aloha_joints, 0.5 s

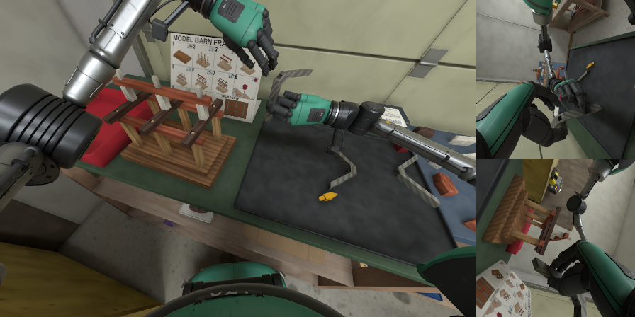R joints 40 70 -42 109 -17 38 11, 528 -147 186, 83 54 -15, -51 84 20, 8, tips 14 37 125, 21 60 127, 3 60 127, -10 40 66, -21 39 59. L joints 87 10 -47 66 106 -88 -96, 534 -90 291, 32 -52 -80, 78 62 -9, 38, tips 15 -20 125, 24 -73 126, 6 -74 125, -10 -40 67, -22 -39 59. Torso joints 241. Base. Camera 136 -7 446, 62 -6 -78, -9 -100 1
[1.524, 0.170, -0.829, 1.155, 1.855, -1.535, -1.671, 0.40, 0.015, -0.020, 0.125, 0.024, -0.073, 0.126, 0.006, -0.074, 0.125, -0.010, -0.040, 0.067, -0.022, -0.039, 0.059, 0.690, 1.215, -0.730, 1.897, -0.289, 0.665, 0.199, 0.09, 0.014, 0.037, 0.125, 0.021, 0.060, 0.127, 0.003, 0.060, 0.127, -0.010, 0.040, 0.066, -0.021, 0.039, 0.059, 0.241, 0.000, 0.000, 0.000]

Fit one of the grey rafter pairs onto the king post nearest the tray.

[1.559, 0.079, -0.880, 1.029, 1.869, -1.528, -1.693, 0.40, 0.015, -0.020, 0.124, 0.024, -0.073, 0.126, 0.006, -0.074, 0.125, -0.010, -0.040, 0.067, -0.021, -0.039, 0.059, 0.715, 1.146, -0.753, 1.817, -0.344, 0.806, 0.131, 0.00, 0.014, 0.052, 0.119, 0.021, 0.051, 0.125, 0.004, 0.053, 0.124, -0.010, 0.040, 0.066, -0.022, 0.039, 0.059, 0.242, 0.000, 0.000, 0.000]
